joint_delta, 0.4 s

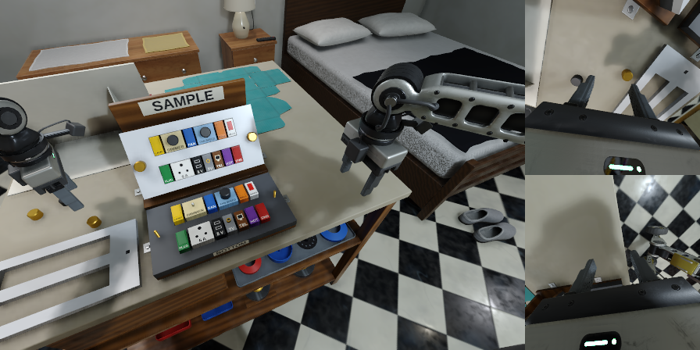R joints 76 59 -84 108 -99 87 124, 420 -260 117, 1 0 -100, -96 -26 -1, 62. L joints 85 56 -101 79 91 -75 -37, 491 369 80, -1 -1 -100, -86 -51 1, 62. Torso joints 433. Base. Head -8 48. Camera 118 -11 503, 66 -9 -75, -14 -99 0

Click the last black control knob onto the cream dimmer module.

L461418532219537498334500 B500500500
